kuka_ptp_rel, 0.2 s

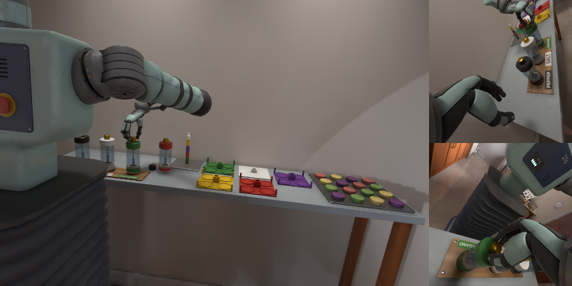R joints 66 45 -59 95 151 -115 -51, 383 -110 1008, 0 0 -100, -87 49 0, 26, tips 12 20 104, 20 59 105, 6 59 105. L joints 102 100 -114 136 86 -34 30, 369 262 1047, 0 0 -100, -77 64 0, 33, tips 13 -17 104, 20 -62 105, 6 -62 105. Torso joints 320. Base. Camera -517 -514 1244, 97 8 -24, 11 -99 8

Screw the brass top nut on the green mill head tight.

R: GRIP(25.3)
R: SET_thumb({thumb_x -0.1, thumb_y 1.9, thumb_z 0.0})
R: SET_index({index_x 0.0, index_y -2.0, index_z 0.0})
R: SET_middle({middle_x 0.0, middle_y -1.5, middle_z 0.0})
L: GRIP(32.3)
